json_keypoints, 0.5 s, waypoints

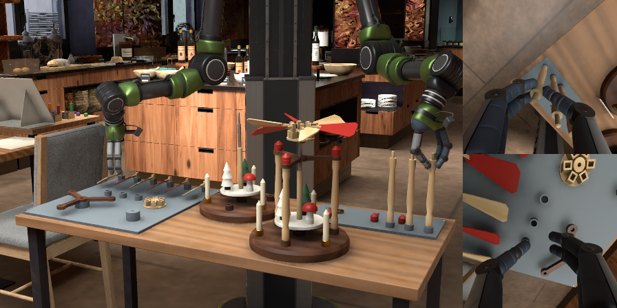R 228 -539 99, 7 0 -100, 100 3 7, 29, tips 0 -24 146, 12 22 147, -12 22 146. L 591 323 187, -3 12 -99, 28 -95 -13, 6, tips 0 11 144, 12 -12 146, -12 -12 146. Base. Camera 2119 -200 539, -98 1 -21, 1 100 -1
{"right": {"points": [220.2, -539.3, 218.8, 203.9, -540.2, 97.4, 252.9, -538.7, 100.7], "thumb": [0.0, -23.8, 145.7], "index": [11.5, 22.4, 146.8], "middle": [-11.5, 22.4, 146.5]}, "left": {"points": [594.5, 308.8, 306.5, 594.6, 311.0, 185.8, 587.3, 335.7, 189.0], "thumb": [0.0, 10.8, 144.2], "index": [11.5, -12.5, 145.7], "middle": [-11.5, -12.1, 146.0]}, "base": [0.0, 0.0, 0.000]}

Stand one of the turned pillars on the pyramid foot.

{"right": {"points": [219.9, -540.2, 218.7, 203.6, -541.1, 97.3, 252.7, -539.4, 100.7], "thumb": [0.0, -24.0, 146.0], "index": [11.5, 22.3, 146.8], "middle": [-11.5, 22.5, 146.4]}, "left": {"points": [532.1, 299.6, 357.6, 529.9, 304.3, 237.3, 524.5, 323.4, 239.8], "thumb": [0.0, -6.6, 135.3], "index": [11.5, 2.2, 139.1], "middle": [-11.5, 3.6, 139.3]}, "base": [0.0, 0.1, 0.001]}
